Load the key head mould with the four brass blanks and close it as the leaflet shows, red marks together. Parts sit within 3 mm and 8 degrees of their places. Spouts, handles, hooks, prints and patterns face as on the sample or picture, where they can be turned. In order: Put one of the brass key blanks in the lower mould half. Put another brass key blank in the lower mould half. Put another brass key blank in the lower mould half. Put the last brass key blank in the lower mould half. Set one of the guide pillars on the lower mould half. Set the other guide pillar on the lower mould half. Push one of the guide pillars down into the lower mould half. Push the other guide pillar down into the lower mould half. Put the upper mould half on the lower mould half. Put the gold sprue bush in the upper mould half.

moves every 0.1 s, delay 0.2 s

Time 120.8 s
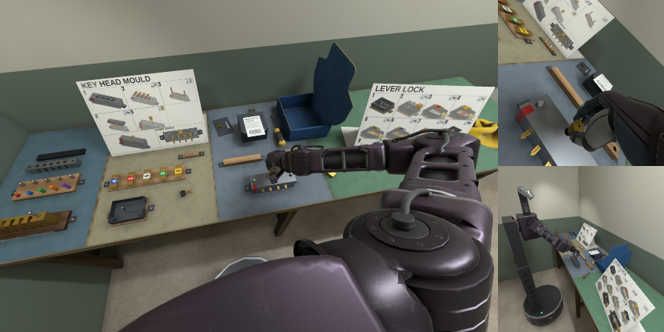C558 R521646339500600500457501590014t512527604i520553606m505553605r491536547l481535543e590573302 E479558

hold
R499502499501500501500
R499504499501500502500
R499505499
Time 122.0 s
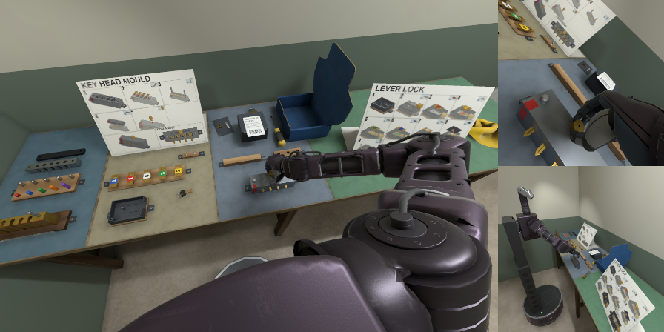C558 R520652339498600501457498590014t512526604i520552605m505553605r491536547l481535543e589575302 E479558

Rt501514495i499492497m500494497
R499500499t501505498i500497499m500498499
Rt501499500i500501500m500501500
R499499499t501497500i500503500m500503500
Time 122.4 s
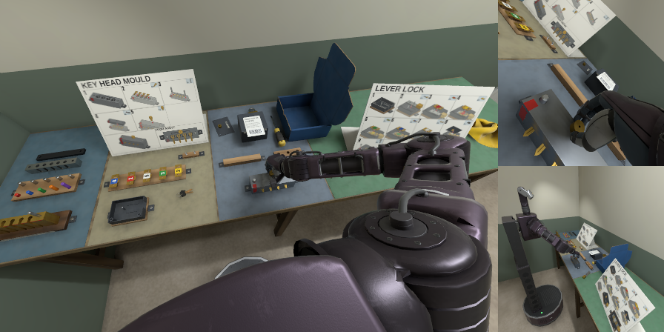C558 R521652339498600501457498590014t511526604i519552605m505553605r491536547l481535543e589575302 E479558

R499498500t500495500i500505500m500505500
R499497500t500483500i500518500m500518500r500499503l500499503
R499492500t500479500i500522500m500521500l501498504
R500486499t501483500i500517500m500516500r500498506l501498505
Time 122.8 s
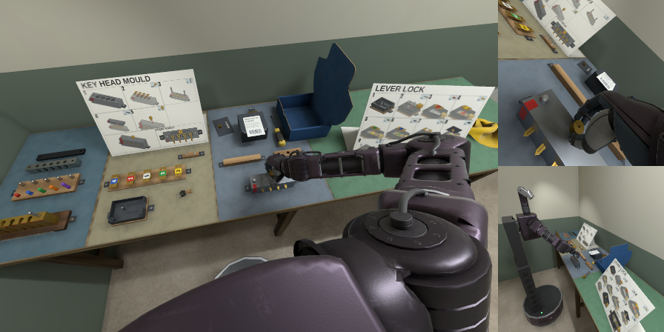C558 R520652339498600501457498590023t512522604i519556605m505557605r491536547l481535543e589575301 E479558

R503477499l500499503
R507469499r500500503l500500502
R514464499r500500502l500500501
R519465498l501500501
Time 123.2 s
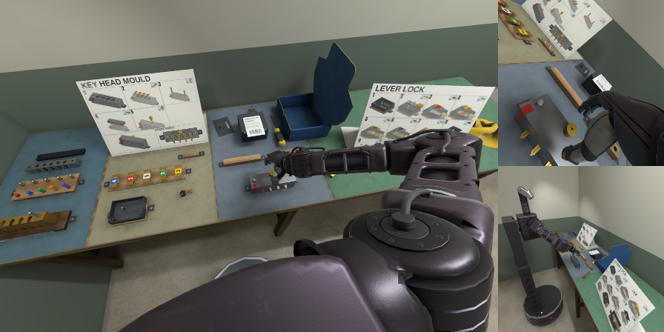C558 R521645338499600501457498590061t513503604i520576606m505576605r491534553l482533548e590573301 E479558

R520471497m501500500r500500502l500500501
R515479498l500500501
R508488499l500500501
hold
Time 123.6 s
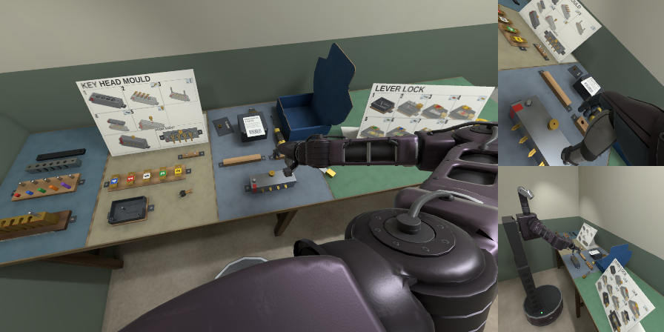C558 R528633338498600501457498590061t513502604i520576606m505576605r491534555l482533549e597563296 E479558

hold
hold
hold
hold
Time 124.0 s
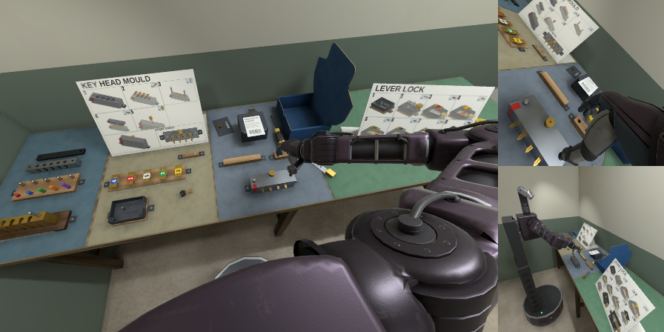C558 R530631338498600501457498590061t513502604i520576606m506576605r491534555l482533550e599561294 E479558

hold
hold
hold
hold
